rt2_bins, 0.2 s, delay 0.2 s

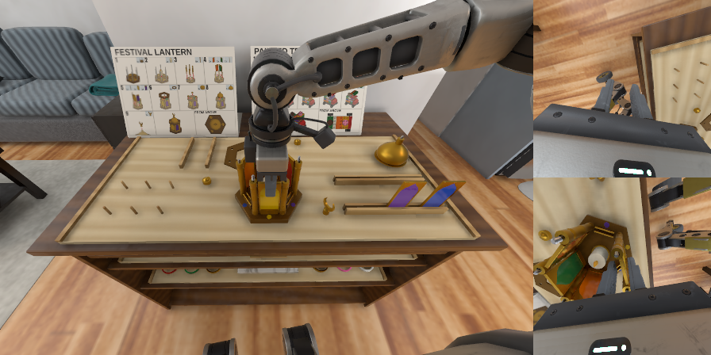R 383 -62 127, 0 0 -100, -99 15 0, 20. L 292 425 194, 0 0 -100, 81 -58 0, 30. Base. Head -9 46. Camera 120 -13 428, 69 -11 -72, -16 -99 0

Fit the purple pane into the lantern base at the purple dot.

0 128 128 137 128 128 128 208 128 128 128 128 128 128 186 128 128 128 128 128
